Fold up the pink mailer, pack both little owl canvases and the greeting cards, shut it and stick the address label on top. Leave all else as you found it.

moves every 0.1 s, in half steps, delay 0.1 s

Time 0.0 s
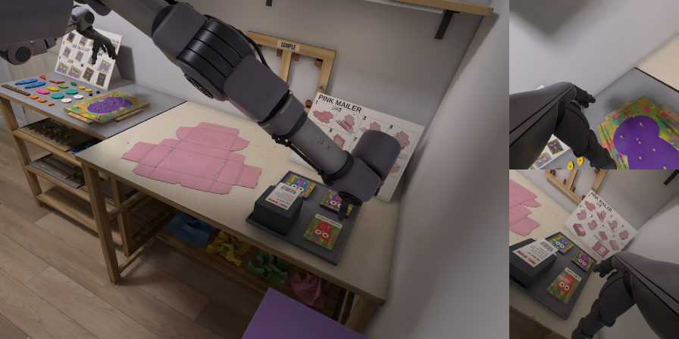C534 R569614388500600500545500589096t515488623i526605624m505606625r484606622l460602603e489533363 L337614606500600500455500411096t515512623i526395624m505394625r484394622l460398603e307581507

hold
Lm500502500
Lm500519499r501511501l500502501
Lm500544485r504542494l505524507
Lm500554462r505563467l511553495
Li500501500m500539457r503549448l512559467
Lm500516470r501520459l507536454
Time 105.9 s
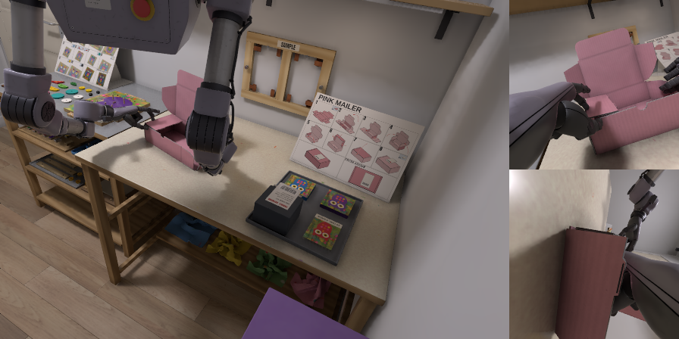C534 R469659508515552584402497519000t511539623i521550625m505551625r488543556l472540551e482584403 L405652523557580518455549425046t522446620i529370610m505400624r489460566l473462559e366593427

Rt508535482m500485492 Lt499509501
hold
L502506498496500501500t497523507
Lt496526507
L500508498t497522505
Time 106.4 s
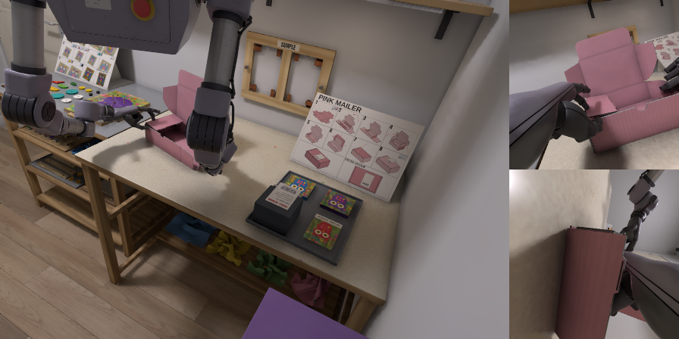C534 R470659508515552584402497520000t511539623i521550625m505552625r488543556l472540551e482584403 L405652523557580517455549425060t520460623i529370610m505401624r489460566l473462559e366593427

Lt500501501
Lt501491499
Lt502489499
Lt502486497
Lt503481494
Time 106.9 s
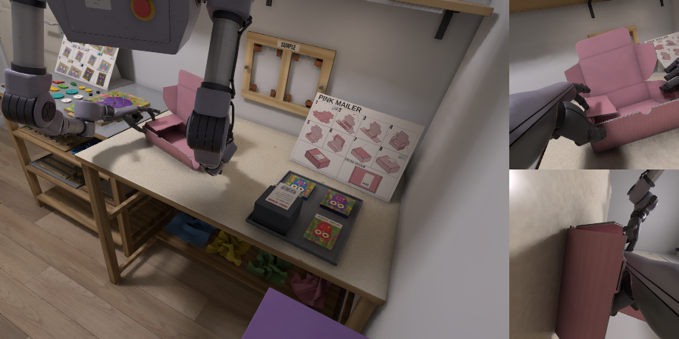C534 R470659508515552584402497520000t511539623i521550625m505552625r488543556l472540551e482584403 L405652523557580517455549425064t520464625i529370610m505400624r489460566l473462559e366593427

Lt503482494
Lt502487495
Lt501496497
Lt499505500
hold
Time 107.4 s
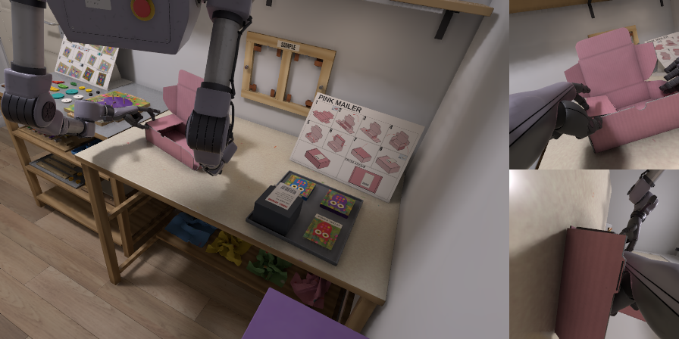C534 R470659508515552584402497520000t511539623i521550625m505552625r488543556l472540551e482584403 L405652523557580517455549425049t522449620i529370610m505400624r489460566l473462559e366593427

L502508498496504501500t498513505
L504508502494514503500t498514505
L507508505493524505500t498513504
L508508503491528507500t499504501
L508506501489528507500t501494499
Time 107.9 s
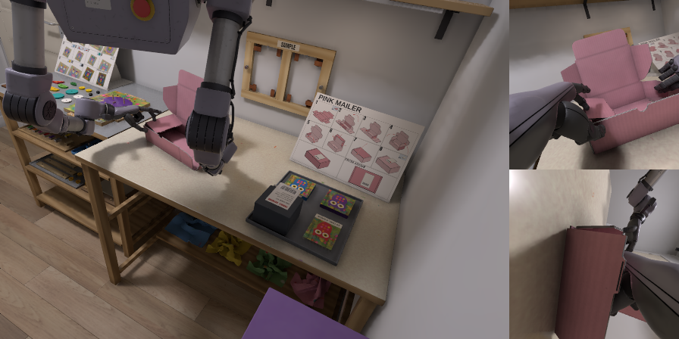C534 R470659508515552584402497520000t511539623i521550625m505552625r488543556l472540551e482584403 L406652523558581509446547430065t520467625i529370610m505404624r489460566l473462559e363595434

L506506501489526509500t501491498
L506506503491526509500t502487496
L506506503493522507500t502486495
L505508505493518507500t502488495
L504508502493510509500t501491496
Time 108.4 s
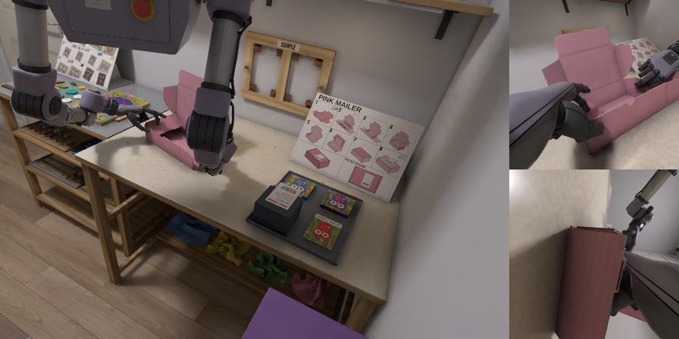C534 R470659508515552584402497520000t511539623i521550625m505552625r488543556l472540551e482584403 L407654523552585490428537442049t522453621i529370610m505407625r489460566l473462559e362595444

L502506502493504507500t501497497
Lt500502499
L502504498498500502500
Lt498511505
Lt498512506
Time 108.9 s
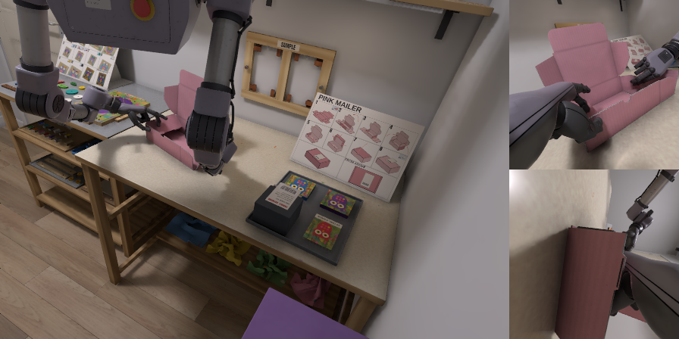C534 R470659508515552584402497520000t511539623i521550625m505551625r488543556l472540551e482584403 L407654524549586487425533442050t522453620i529370610m505407625r489460566l473462559e362595445

Lt497518505i499506505m500499500
Lt498515500m500499500
Lt498518499i498514508m500500501
Lt497523499i498514508m500501500
Lt497523499i498514507
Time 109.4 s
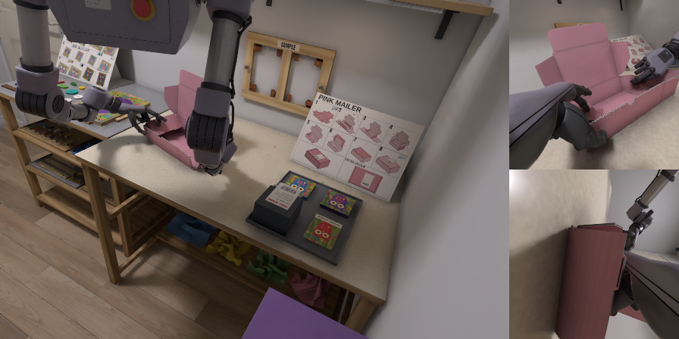C534 R470659508515552584402497520000t511539623i521550625m505551625r488543556l472540551e482584403 L407654524549586487426533442070t518479624i527382618m505406625r489460566l473462559e362595445

Li498515506
Li499509503
Lt500502499i499506502
Li500505501
hold
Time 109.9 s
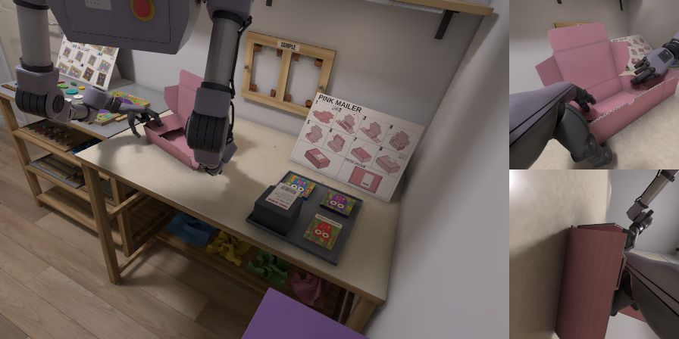C534 R470659508515552584402497520000t511539623i521550625m505551625r488543556l472540551e482584403 L407654524549586487426533442081t516498623i526398625m505406625r489460566l473462559e362595445

hold
L500506504503510504500i500503500m500502500
L499506510507522507500i500503500
L498504514511528507500i500504500
L497502512511528507500i500504500m500501500
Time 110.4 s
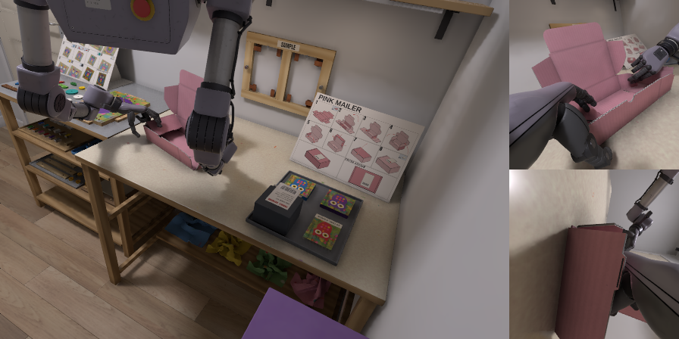C534 R470659508515552584402497520000t511539623i521550625m505551625r488543556l472540551e482584403 L407655525544589486418533454076t516498623i525405626m505408625r489460566l473462559e362596450

L497502512513528510500i500504500m500499500
L497500512515528510500i500504499
L499500512515528508500
L499500512515526506500i500501500
L499500512517526506500
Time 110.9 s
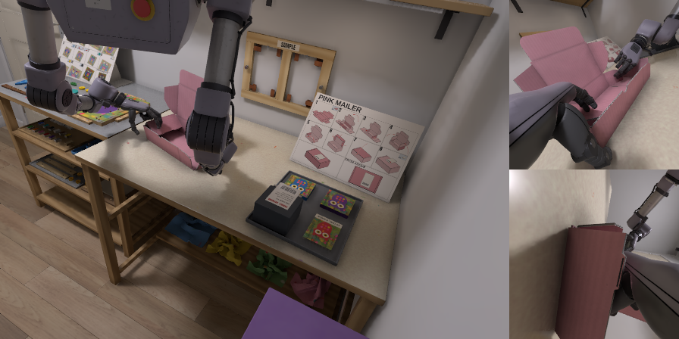C534 R470659508515552584402497520000t511539623i521550625m505551625r488543556l472540551e482584403 L406655528535593487408531478074t516498623i524411625m505406624r489460566l473462559e362595458

L499500512517528506500
L499500512518528504500
L499502512518528502500
L500500514514530502500
L502500516510532503500
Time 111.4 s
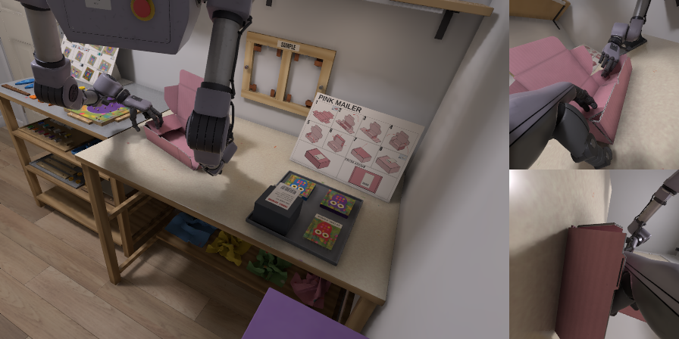C534 R470659508515552584402497520000t511539623i521550625m505551625r488543556l472540551e482584403 L405655531529596495405529507075t516498623i524411626m505406624r489460566l473462559e364594466

L502500516510534501500
L502500516508536499500
L502500516506536501500
L504500517506536503500
L506500515506534503500i500503499
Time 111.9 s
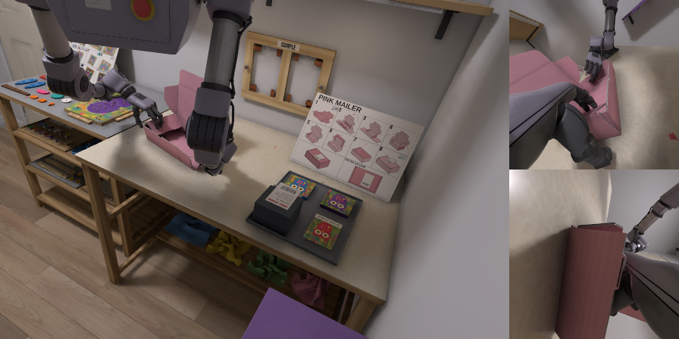C534 R470659508515552584402497520000t511539623i521550625m505551625r488543556l472540551e482584403 L406655536526596493413527542075t516498623i525409625m505406625r489460566l473462559e367591480

L504500515504530500500i500505499
L503500510502520498500i499507499m500501500
Li499508501
Li499508502
Li499506502
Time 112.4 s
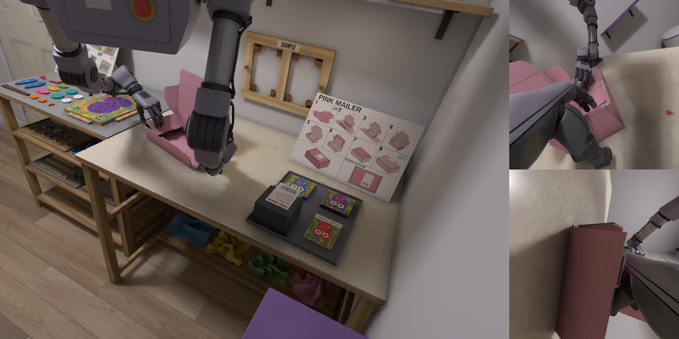C534 R470659508515552584402497520000t511539623i521550625m505552625r488543556l472540551e482584403 L407655538526596491421527555074t516498623i524411625m505407625r489460566l473462559e369588486

Li499506502
Lt501494502i499505501
Lt503477501i500504500
Lt503473501i500503499
Lt503477500i500500499
